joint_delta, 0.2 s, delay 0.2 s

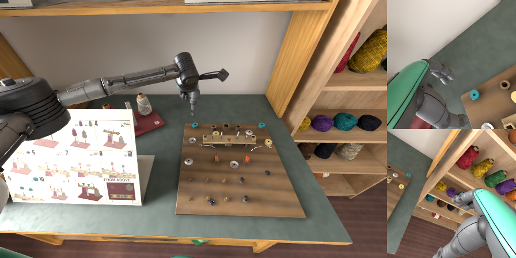R joints 46 91 10 118 98 -102 29, 352 -371 435, 0 0 -100, 100 0 0, 96, tips 15 -12 123, 21 106 124, 4 106 125, -13 107 122, -28 104 102. L joints 89 36 -85 90 50 -76 69, 613 131 146, 0 1 -100, -98 -20 0, 68, tips 15 -5 125, 24 -89 126, 6 -88 126, -10 -40 66, -21 -39 60. Torso joints 270. Base. Head 12 39. Camera 126 18 508, 70 17 -70, 21 -98 -2

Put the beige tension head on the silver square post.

R500501500501500501501500t500500500i500500500r500500500 L487400473495466468585501t500501500i500500500m500500500l500500500 B500500500 E501500
